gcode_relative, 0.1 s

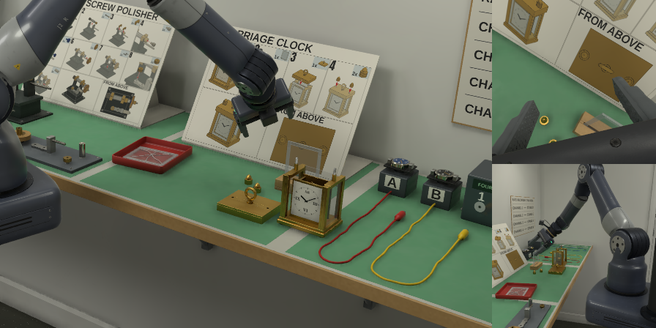R 615 -154 143, 62 41 -67, 76 -50 40, 90. Camera -561 -1279 697, 66 66 -37, 72 -69 6

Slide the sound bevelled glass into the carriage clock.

G91 G1 X3.9 Y-10.2 Z0.0 A4.4 B1.9 C-7.8 S90.3
